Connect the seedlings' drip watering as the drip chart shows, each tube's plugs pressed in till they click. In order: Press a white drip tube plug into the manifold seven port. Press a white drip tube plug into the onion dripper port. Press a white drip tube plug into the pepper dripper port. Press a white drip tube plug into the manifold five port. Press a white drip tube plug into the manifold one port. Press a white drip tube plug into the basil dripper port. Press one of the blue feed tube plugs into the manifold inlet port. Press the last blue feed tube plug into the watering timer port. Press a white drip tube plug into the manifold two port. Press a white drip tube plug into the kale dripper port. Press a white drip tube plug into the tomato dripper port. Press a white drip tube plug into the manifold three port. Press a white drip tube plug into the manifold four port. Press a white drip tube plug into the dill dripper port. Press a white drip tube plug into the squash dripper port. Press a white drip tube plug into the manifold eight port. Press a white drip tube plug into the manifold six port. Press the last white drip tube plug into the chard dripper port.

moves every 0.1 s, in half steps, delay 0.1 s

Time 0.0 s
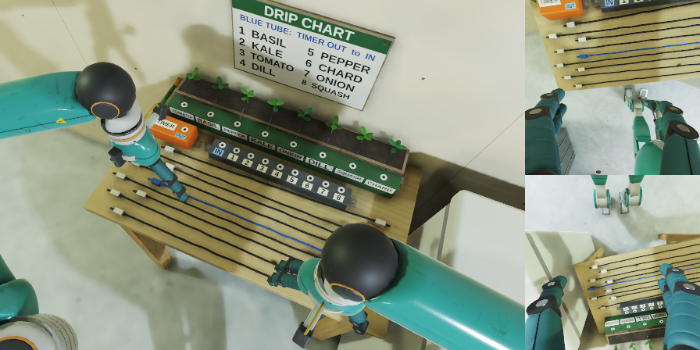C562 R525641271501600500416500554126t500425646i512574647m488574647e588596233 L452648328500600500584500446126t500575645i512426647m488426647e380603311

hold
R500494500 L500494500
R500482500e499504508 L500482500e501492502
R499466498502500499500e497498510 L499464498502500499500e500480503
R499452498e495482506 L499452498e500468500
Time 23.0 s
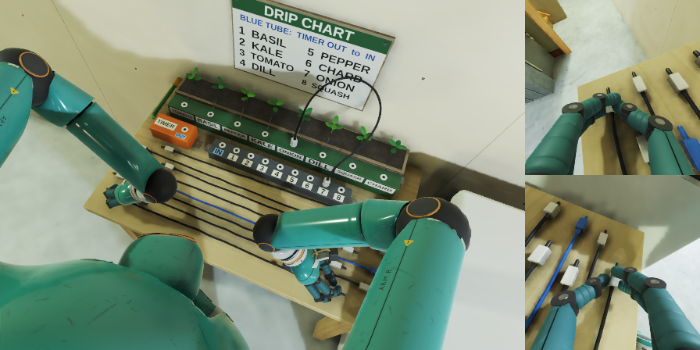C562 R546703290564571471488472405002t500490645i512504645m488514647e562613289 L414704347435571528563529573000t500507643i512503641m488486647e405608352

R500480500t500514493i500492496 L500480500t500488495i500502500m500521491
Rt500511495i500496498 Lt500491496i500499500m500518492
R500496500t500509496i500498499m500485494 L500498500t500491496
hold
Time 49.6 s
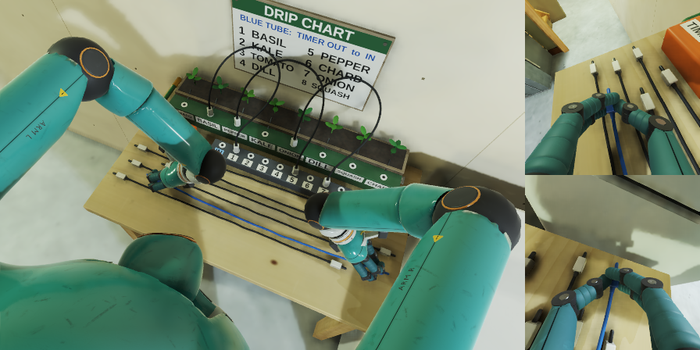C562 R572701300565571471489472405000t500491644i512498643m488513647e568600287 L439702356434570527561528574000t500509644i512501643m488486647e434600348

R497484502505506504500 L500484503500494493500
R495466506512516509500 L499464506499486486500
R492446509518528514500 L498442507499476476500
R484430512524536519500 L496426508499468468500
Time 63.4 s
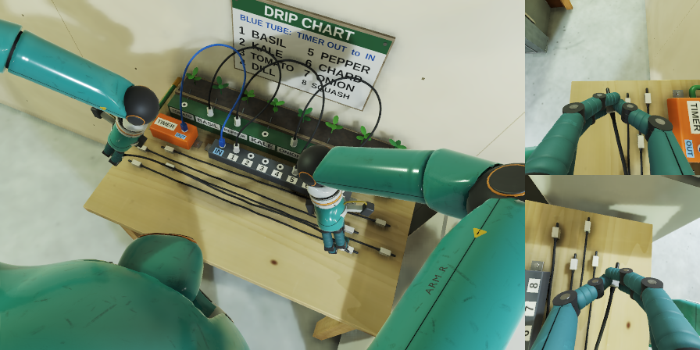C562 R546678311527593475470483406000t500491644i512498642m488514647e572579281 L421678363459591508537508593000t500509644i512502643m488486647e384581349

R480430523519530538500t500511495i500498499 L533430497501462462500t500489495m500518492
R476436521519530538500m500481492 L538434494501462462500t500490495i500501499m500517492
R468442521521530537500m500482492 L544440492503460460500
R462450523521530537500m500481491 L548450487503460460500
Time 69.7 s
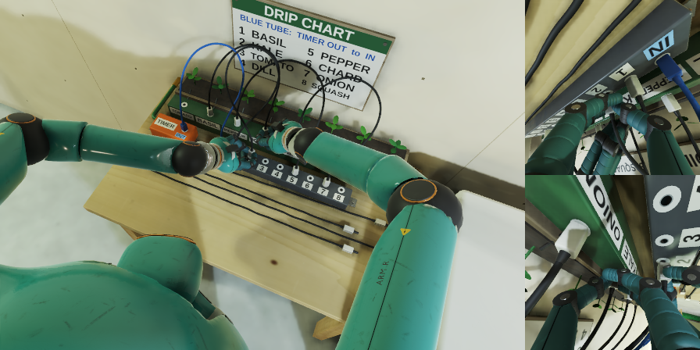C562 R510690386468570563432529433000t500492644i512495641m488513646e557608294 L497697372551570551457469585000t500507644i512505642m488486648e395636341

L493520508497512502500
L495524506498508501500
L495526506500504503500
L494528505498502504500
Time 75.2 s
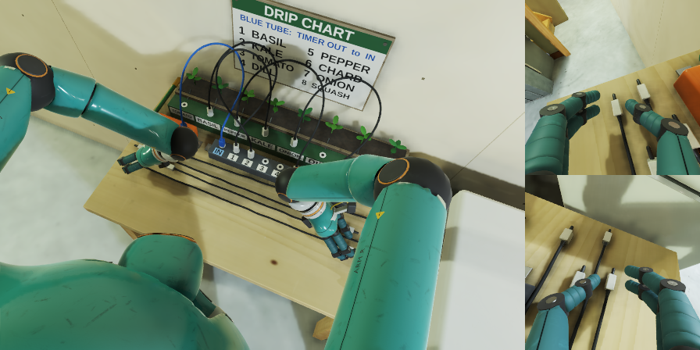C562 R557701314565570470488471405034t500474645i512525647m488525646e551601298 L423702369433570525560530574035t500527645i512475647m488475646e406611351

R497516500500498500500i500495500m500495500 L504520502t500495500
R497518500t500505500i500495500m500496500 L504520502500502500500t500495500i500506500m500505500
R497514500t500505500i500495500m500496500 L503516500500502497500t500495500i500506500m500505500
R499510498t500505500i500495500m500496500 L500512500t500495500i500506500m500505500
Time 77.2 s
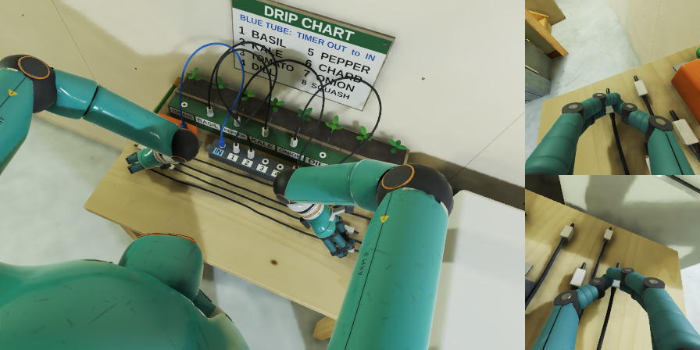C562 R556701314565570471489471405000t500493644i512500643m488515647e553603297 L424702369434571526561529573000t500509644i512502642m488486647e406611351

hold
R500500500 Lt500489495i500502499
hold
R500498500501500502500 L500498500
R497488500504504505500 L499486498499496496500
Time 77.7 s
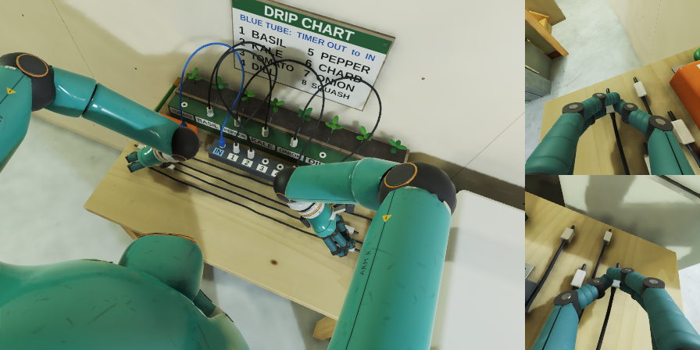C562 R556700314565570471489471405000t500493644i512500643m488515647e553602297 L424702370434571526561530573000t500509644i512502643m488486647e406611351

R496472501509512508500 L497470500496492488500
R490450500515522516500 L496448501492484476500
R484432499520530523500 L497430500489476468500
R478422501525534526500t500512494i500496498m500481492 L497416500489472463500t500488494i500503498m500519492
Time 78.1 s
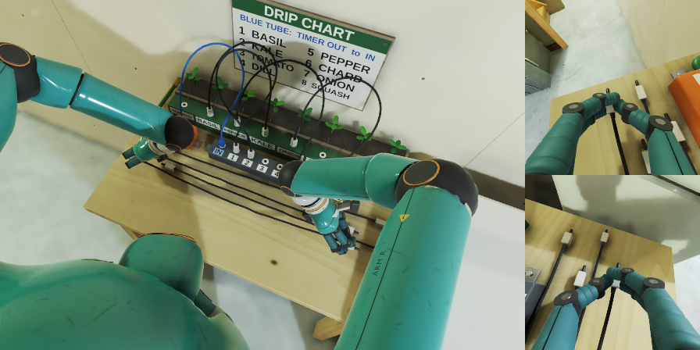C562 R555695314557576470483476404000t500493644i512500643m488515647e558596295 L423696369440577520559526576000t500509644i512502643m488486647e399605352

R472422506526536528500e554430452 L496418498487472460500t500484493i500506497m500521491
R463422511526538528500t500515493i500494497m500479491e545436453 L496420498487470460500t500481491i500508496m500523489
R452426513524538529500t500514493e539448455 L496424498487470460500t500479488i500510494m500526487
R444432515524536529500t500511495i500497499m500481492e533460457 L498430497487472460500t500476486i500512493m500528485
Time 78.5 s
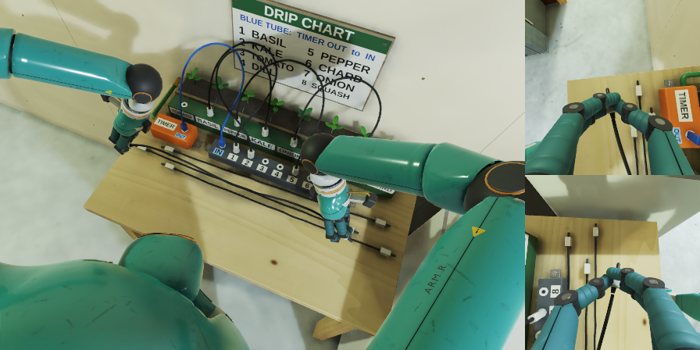C562 R548678316533591475461489408000t500493644i512500643m488515647e570581285 L423678369462592502548518586000t500509644i512503642m488486647e381592349

R437432520526536528500t500514492i500494497m500479490e527464462 L500434497487472460500t500474483i500513491m500531483
R425440524527538530500t500514493i500495497e518472471 L500442497487470460500t500477486i500511493m500529484
R418452527526538531500t500511495i500497498m500481492e511482482 L502454496485470461500t500481490i500507496m500526487
R417456535526536528500t500510495e504486489 L505458504487472460500t500483491
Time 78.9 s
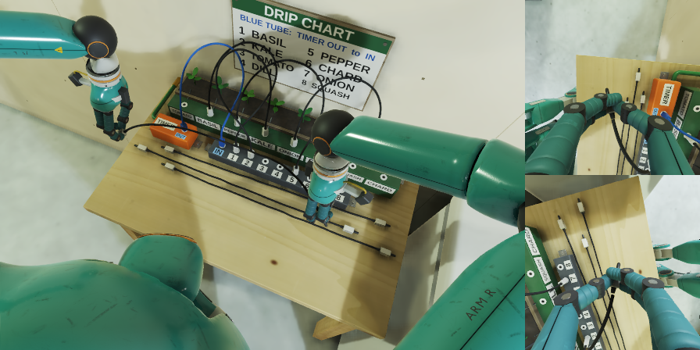C562 R534664320508599489439496421000t500493644i512499643m488515647e575573277 L424665368492599487534515593000t500508644i512505641m488486647e365585342

R420466540528534527500i500498499m500482492e501492494 L511464514490474460500t500488495i500502499m500521491
R436482551529530526500t500511495i500497499m500481492e500502500 L521474542495476461500t500491496i500501500m500519492
R454496565532528523500 L532484569500478460500t500490496i500501500
R469510576536526521500t500515492i500494497m500479490 L542494591503480460500
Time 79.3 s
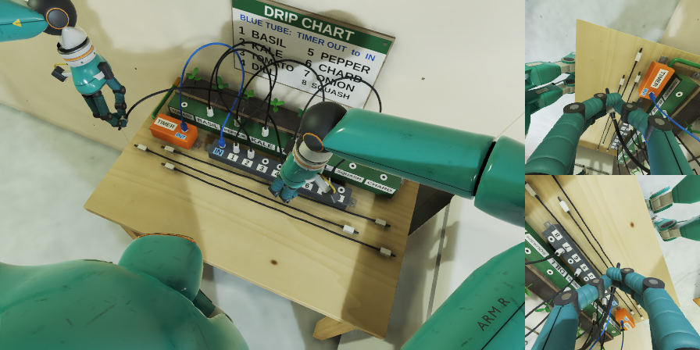C562 R516657331486598514420497439000t500492644i512500643m488515647e575572276 L429656373528594482518513598000t500509645i512503642m488487647e357584336

R477516582538524517500t500518490i500492495m500476488 L547500605508482461500t500487494i500503498m500520491
R481526582538520514500t500521488i500490494m500474487 L548512604511484464500t500484492i500505497m500522490
R483540578537518509500t500523486i500488493m500472485 L542526596513486468500t500481489i500508495m500524488
R491564572537512502500t500526484i500487492m500470484 L536552581521492474500t500478487i500509494m500527486
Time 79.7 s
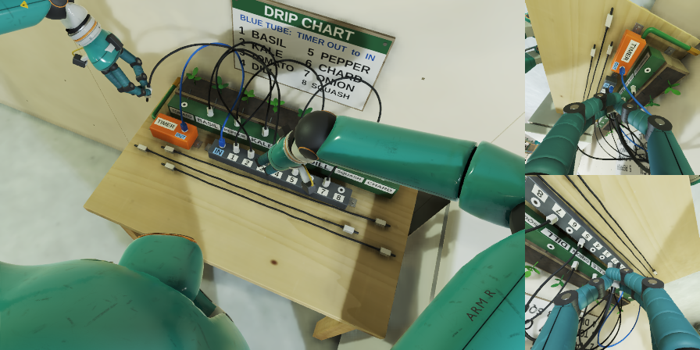C562 R511660347480590539412501452000t500493644i512498642m488515647e575578279 L438656392552585490509507599000t500509645i512503642m488487647e362591341

R495584566536506495500t500525484 L529578565527496480500t500476485i500511493m500529484
R498596554533502490500m500469483 L524592552528498484500t500474484i500513492m500531483
R501594544527500490500 L517592540527498490500
R503582528521500492500 L510580523522500493500
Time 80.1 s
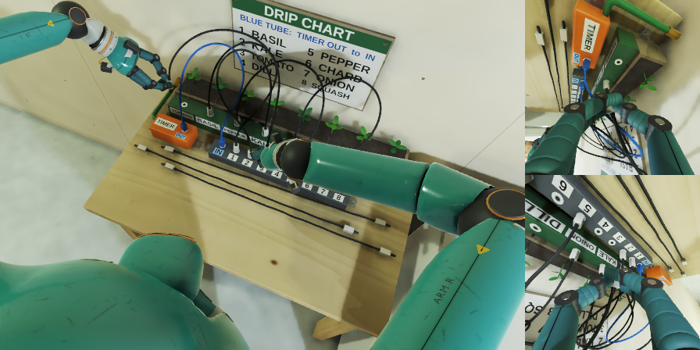C562 R510675362484578561410513459000t500494644i512497641m488515647e572597284 L445670408566575505504490599000t500508644i512505641m488487647e369605344

R502566513515500494500 L504564509515500496500
R502546503509500496500 L503544500508500497500t500477487i500510494m500530484
R503528500505500496500t500522487i500490494m500470484 L502528499504500499500t500482491i500506497m500526487
R500516500t500517491i500494496m500474487 L502516499t500488495i500502500m500522490
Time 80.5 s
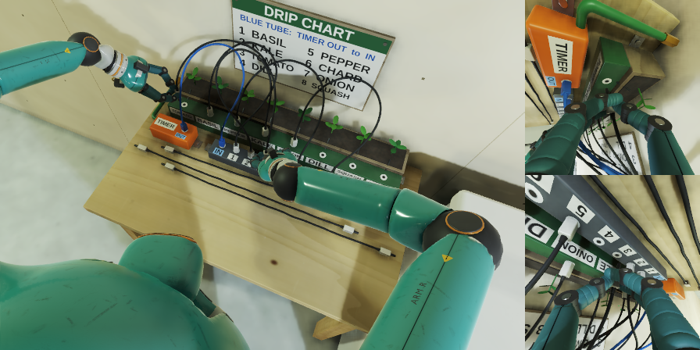C562 R510689366487571569410521461000t500494644i512497641m488515647e569613283 L447684411569571513503479598000t500508644i512505641m488487647e371615343

Rt500511495i500498499m500479490 L499506498t500491496i500499500m500519491
Rt500508497i500500501m500481492
Lt500489495
R502500499
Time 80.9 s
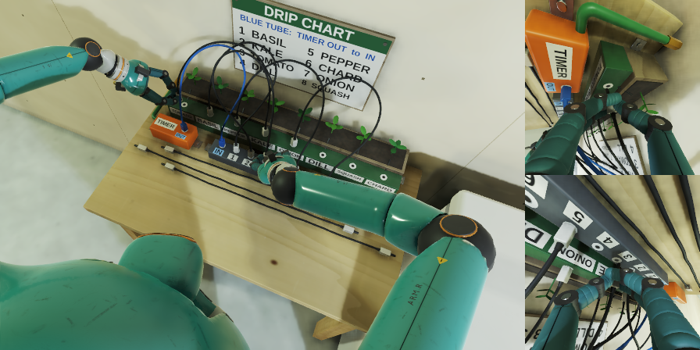C562 R510691366488571570411523461000t500492645i512499642m488515647e568614283 L447686411569571514503478597000t500510645i512504642m488487647e372616342

hold
R501500502502500499500 L503500500502500499500
R500504510502500496500 L508502504503500498500
R500506513502500496500 L511506504505500496500
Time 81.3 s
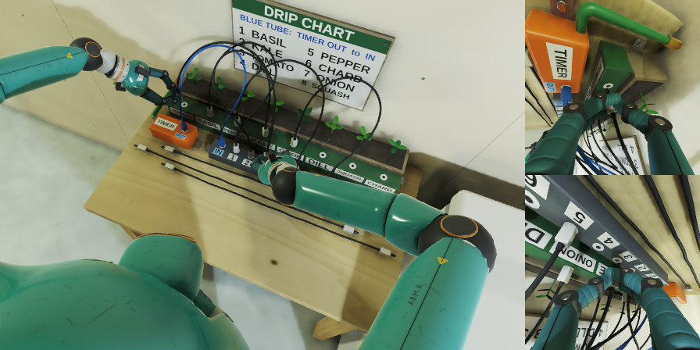C562 R510691366488571570411523461000t500492645i512499643m488514647e569615283 L447686411569571514503477597000t500510645i512503642m488487647e371616342

R500506510502500496500 L510506503
R499508506502500496500 L506506501503500500500
R500510503 L501508502503500500500
R500512500 L500512500
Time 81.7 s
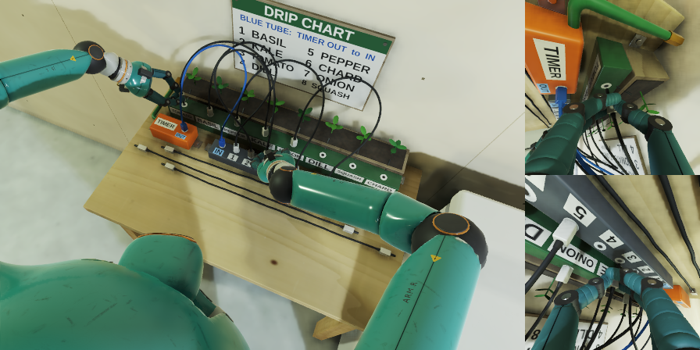C562 R510693368490570571412527462000t500492645i512499643m488514647e566616285 L449687412570570516503474597000t500510645i512503642m488487647e373618342

R502514499 L500514500
R500514500 L500514500
R500514500t500512494i500498498 L500514500
R500514500t500516492i500495497m500479490 L499516498t500486493i500503498m500521490
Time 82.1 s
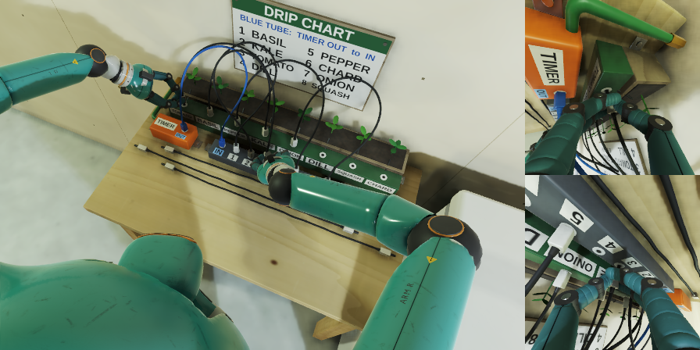C562 R510694368491570571412527462000t500492645i512499643m488514647e566618284 L449689412570569517503474597000t500510645i512503642m488487647e373620342

Rt500519490i500493496m500477489 Lt500483491i500506497m500523489
Rt500522488i500491495m500474487 Lt500479489i500508496m500525487
Rt500524485i500489493m500472485 Lt500477487i500510495m500527486
Rt500527483i500488492m500470483 Lt500474485i500511493m500530484
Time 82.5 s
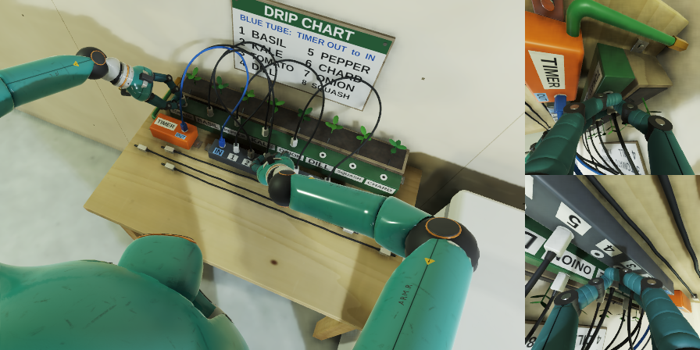C562 R510696368490570571412527462000t500492645i512497642m488514646e566619284 L449690412570569517503474597000t500509645i512505641m488487646e374621342

Lt500473484i500512493m500531483
Rt500526484
Li500511493
hold
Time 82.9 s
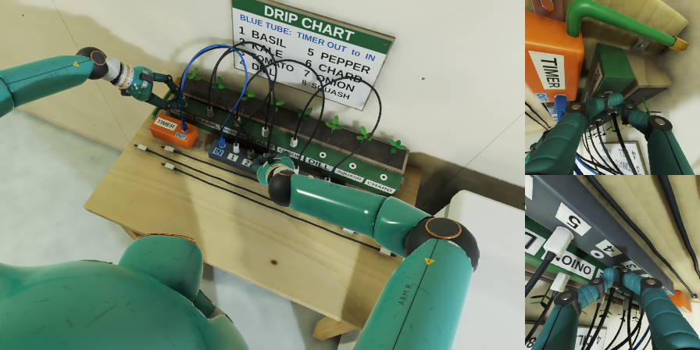C562 R510696368490570571412527462000t500493644i512496641m488514646e566619284 L449690412570569517503474597000t500509645i512506641m488487646e374621342

R500506500
R500508500 L502508499
R500512500 L502512499
R498518501 L502518499
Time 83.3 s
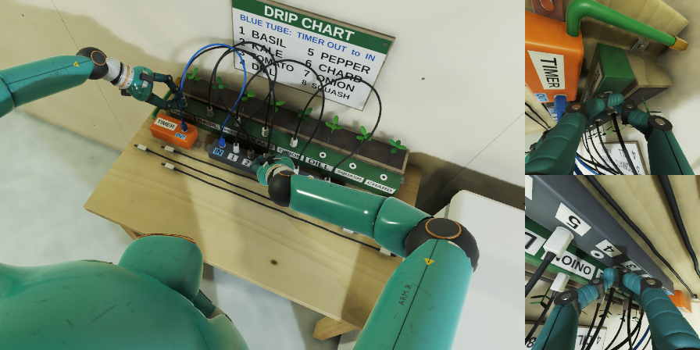C562 R510696368490569571412527462000t500493644i512496641m488514646e566619284 L449690412570569517503474596000t500509645i512506641m488487646e374621342

R498522501 L502522499
R500526500 L502526499
R500530500e492510503 L502530499
Rt500529481m500473488 L502528499
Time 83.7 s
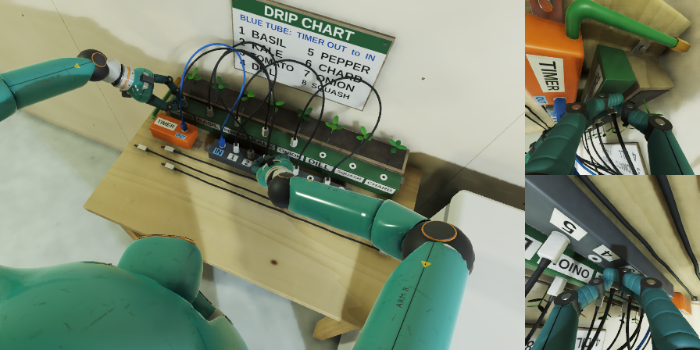C562 R510697369490569572411527462000t500493644i512496641m488514646e565620284 L449692412571569517502474596000t500509644i512506641m488487646e375622342

R500522500 Lt500471481m500528487
hold
R500522500
Rt500524485i500490494m500476490 Lt500475485i500509494m500524489
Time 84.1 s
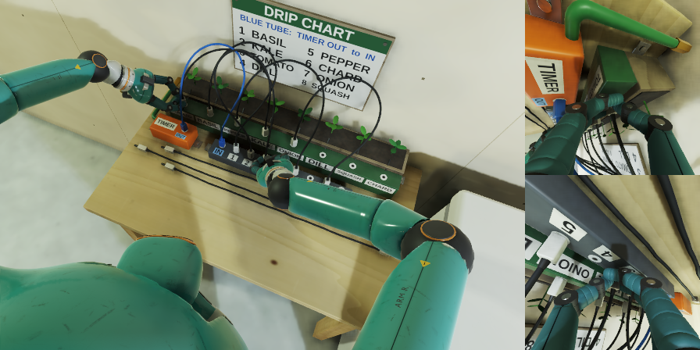C562 R510698369490569572412527462000t500493644i512496641m488514646e565620284 L449692412571568517502473596000t500508644i512506641m488487647e375623342

R500516500t500511495i500496498m500490497 L502516499t500489495i500504498m500511496
R500508500t500499500i500501500m500500501 L502510499t500501500i500499500m500500501
R501502502t500498500i500502500m500502500 L502504499t500502500i500498500m500499500
R502494503t500498500i500503500m500503500 L502496499t500502500i500497500m500497500
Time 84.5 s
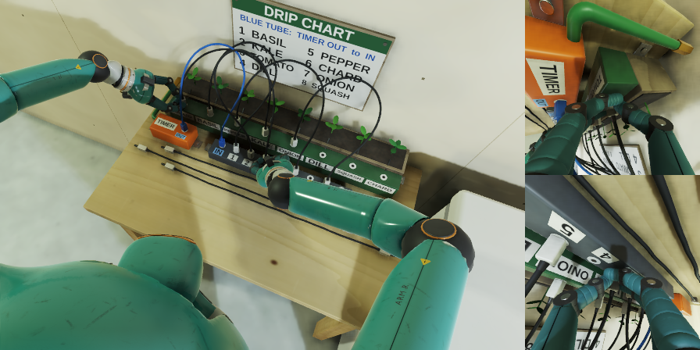C562 R510698368490570571411527462000t500491644i512496641m488515647e565620284 L449693412570569517503474597000t500510644i512506641m488486647e375623342

R501490502t500497499i500505500m500504499 L500492500t500503500i500495501m500496499
R500488500t500489500i500518503m500510499 L500488500t500510500i500481503m500490499
R499488496t500485501i500522504m500513499 L497488500t500513501i500476505m500488500
R501488492i500521505m500508500 L492488496t500512501i500476505m500492500e493482500
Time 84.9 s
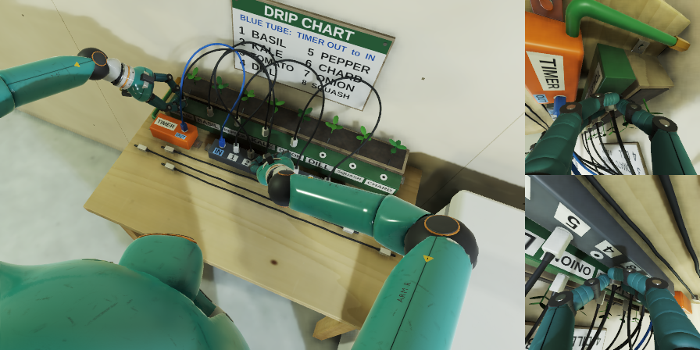C562 R510695368491570571412527462018t500482644i512510643m488525646e566618285 L449690412570569517503474596016t500519645i512493643m488478647e373620342

R502486486497500500500t500492501i500514503m500501500 L489480496i500483503m500497500e484476499
R502482479496498498500i500508502 L486468495
R508476464491494494500 L477454490i500495501m500501500
R512462453488492491500 L469432486t500501500
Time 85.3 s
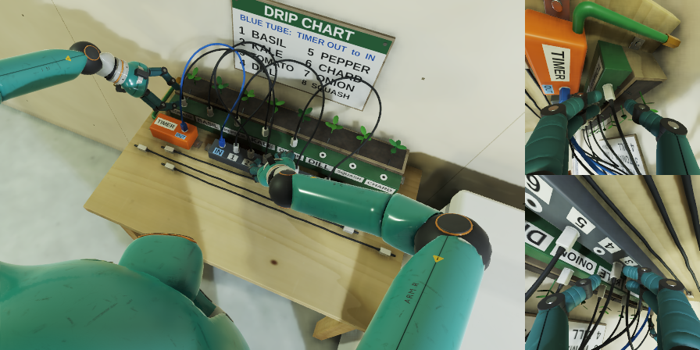C562 R511692365491571570412527460033t500475645i512523646m488526646e568615284 L447685411570570517503474597033t500525645i512477646m488474647e370616342

R523462445482490486500 L461436472
R537470442474486482500i500501500 L456452458
R549474445469482479500 L452468446
R555480446466478475500 L453480438
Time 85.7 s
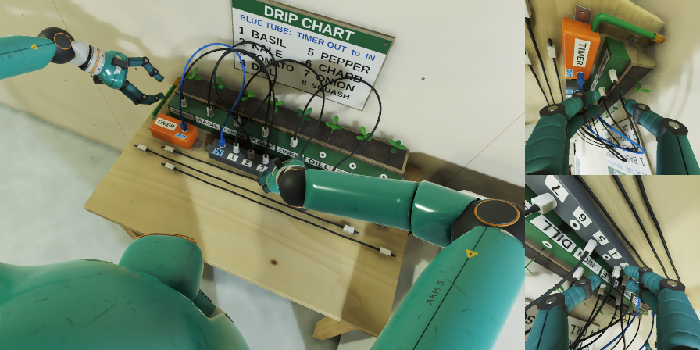C562 R517684353494581558420530449034t500474645i512524646m488526646e573600283 L438671404570570517503474596034t500526645i512475647m488475647e359605337

R556482448465478474500 L452486433
R557482447464478475500 L452484433
R557482449464480475500 L453486435
R552484453466480475500 L456488438
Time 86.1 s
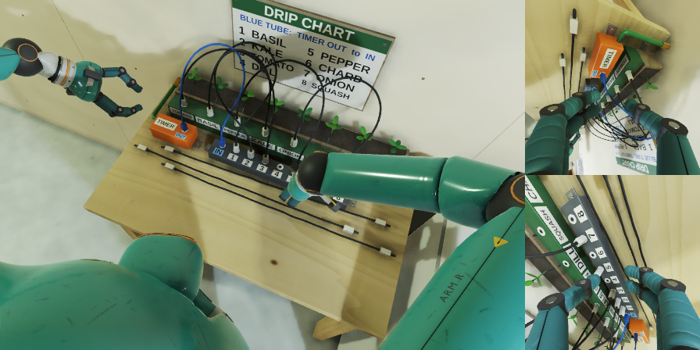C562 R529680341502594535435528429034t500474645i512525646m488526646e573581282 L427667390570570517503474596034t500526645i512475647m488475647e346597327

R541488464473484480500 L467490453
R529494476482490486500 L476494468
R515498486490494493500 L488498484
hold
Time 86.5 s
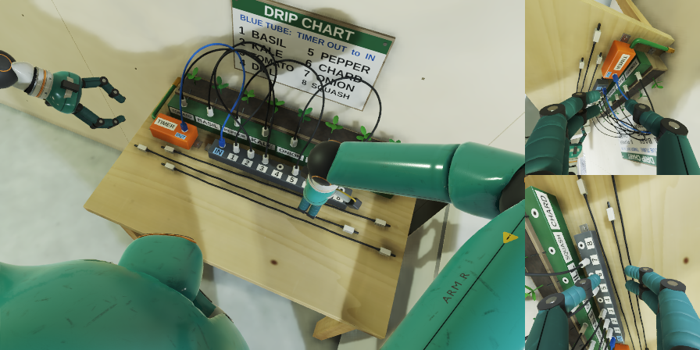C562 R537677333512597520446523419034t500474645i512525646m488526646e571573281 L420665381570570517503474597034t500526645i512475647m488475647e340589319

hold
R501502502
hold
L502502499
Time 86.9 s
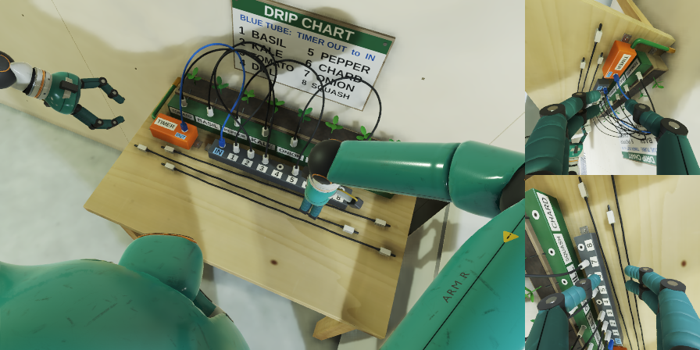C562 R537677333512597519447522418034t500474645i512525646m488526646e571573281 L420665381570569517503474597034t500526645i512475647m488475647e339589319

L509504498503500498500
L522508499508502497500e506502508
L534512499512502496500e511502514
L546512498516502495500e512506516
